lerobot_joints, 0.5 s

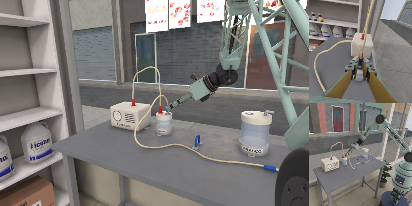R joints 71 45 103 85 51 41, 570 -737 154, 82 0 -57, -1 -100 -1, 16. Torso joints 160. Base. Camera 136 188 435, 49 -84 -24, -87 -50 -3
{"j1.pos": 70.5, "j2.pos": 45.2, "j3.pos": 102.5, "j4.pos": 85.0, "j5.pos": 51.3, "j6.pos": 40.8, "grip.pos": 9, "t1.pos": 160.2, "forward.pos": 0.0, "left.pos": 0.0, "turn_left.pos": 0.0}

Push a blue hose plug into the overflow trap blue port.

{"j1.pos": 70.5, "j2.pos": 46.0, "j3.pos": 102.5, "j4.pos": 85.6, "j5.pos": 51.2, "j6.pos": 40.0, "grip.pos": 0, "t1.pos": 160.1, "forward.pos": 0.0, "left.pos": -0.1, "turn_left.pos": 0.0}
